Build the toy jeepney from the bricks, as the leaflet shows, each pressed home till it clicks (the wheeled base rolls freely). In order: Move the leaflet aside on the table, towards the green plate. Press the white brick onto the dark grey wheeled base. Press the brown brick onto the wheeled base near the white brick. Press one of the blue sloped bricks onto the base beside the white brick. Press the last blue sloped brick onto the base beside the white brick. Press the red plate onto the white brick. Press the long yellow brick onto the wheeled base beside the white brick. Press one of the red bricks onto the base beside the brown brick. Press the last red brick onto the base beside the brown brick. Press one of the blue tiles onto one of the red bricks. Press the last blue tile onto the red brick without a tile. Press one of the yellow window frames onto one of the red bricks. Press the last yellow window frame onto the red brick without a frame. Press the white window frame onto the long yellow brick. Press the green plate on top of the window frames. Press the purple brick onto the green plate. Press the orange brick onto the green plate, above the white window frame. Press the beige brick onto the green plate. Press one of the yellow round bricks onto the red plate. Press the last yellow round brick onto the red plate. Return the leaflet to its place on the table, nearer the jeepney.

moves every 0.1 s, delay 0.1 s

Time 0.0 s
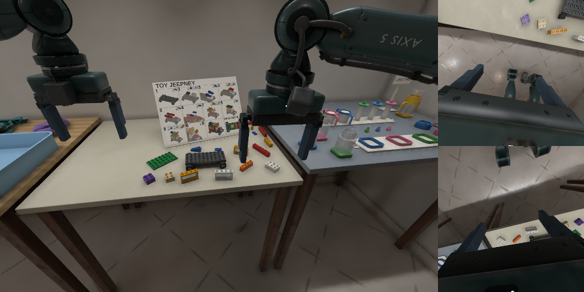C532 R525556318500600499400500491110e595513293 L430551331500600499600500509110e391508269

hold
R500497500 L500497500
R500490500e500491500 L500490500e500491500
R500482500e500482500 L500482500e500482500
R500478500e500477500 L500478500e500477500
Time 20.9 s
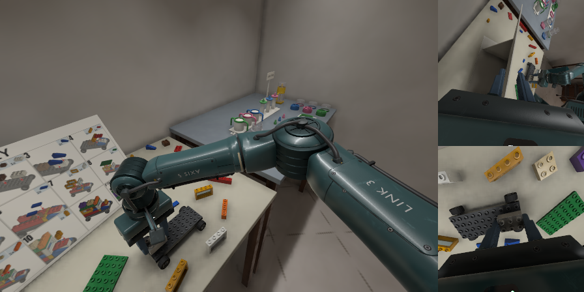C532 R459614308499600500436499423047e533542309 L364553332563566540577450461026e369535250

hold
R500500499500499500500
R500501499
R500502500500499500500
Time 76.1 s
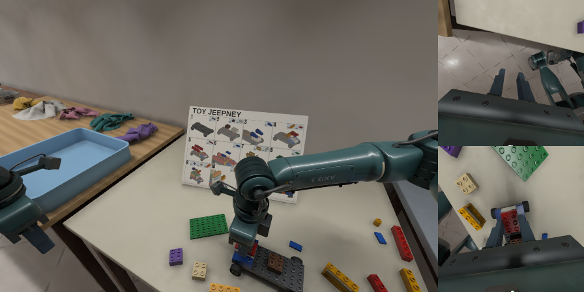C532 R514612305500600499542500591031e589546305 L411592295500600500589500455026e365541236

hold
R500500499
R500502499
R500505500
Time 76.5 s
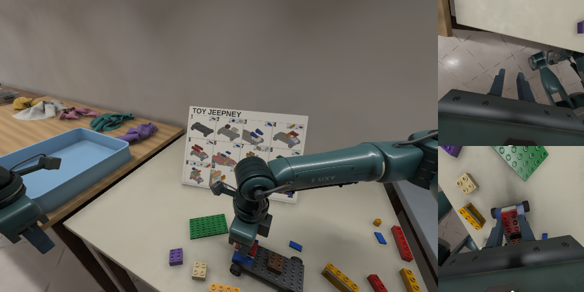C532 R515612305500600500542500591031e589546305 L411592295500600500589500455026e365541236

R500510500
R500515500
R501515500
hold
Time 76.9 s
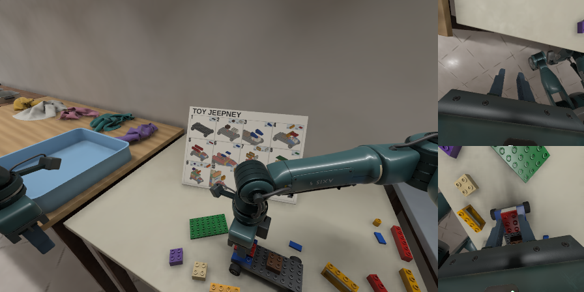C532 R514614305500600500542500591031e589547306 L411592296500600500589500455026e365541237

R503507499
R503501499
R502500499
R500500500
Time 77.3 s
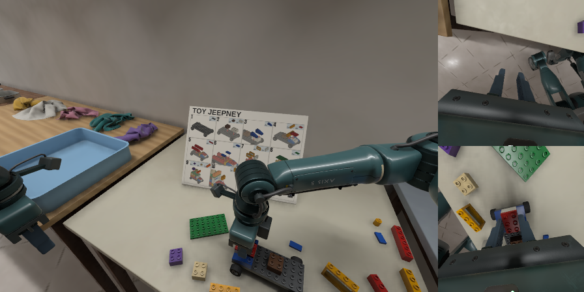C532 R515613305500600500542500591031e589547305 L411592295500600500589500455026e365541236

hold
hold
hold
R500500500500500500510
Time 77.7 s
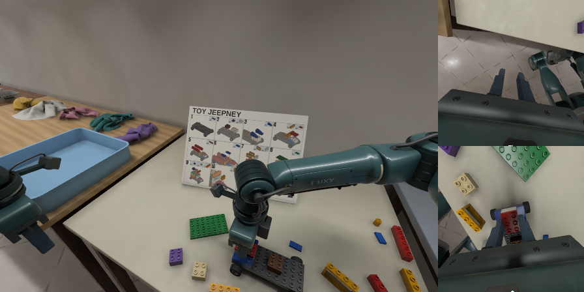C532 R514613305500600500542500591031e589547305 L411592295500600500589500455026e365541236

R500500500500500500506
hold
hold
hold
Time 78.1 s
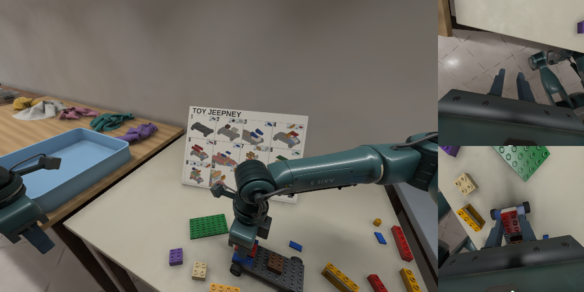C532 R514613305500600500542500591037e589547305 L411592295500600500589500455026e365541236

hold
hold
hold
R500487500
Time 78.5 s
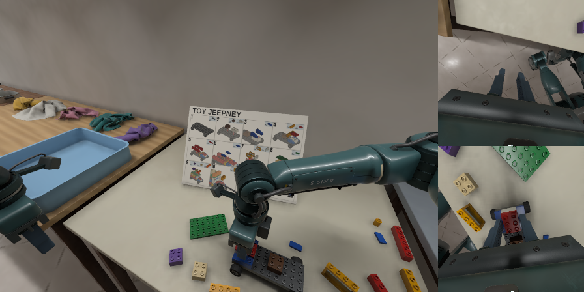C532 R514613305500600500542500591037e589547305 L411592295500600500589500455026e365541236

R503476500
R520482504
R539497508500499500540
R549504510500499500540
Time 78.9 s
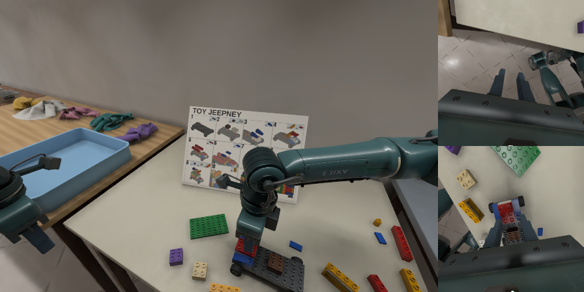C532 R523607306500600500542500591041e597544301 L411592295500600500589500455026e365541236

R550505510500498500540
R550505510500498500532
R550505510
R550504510499499500500
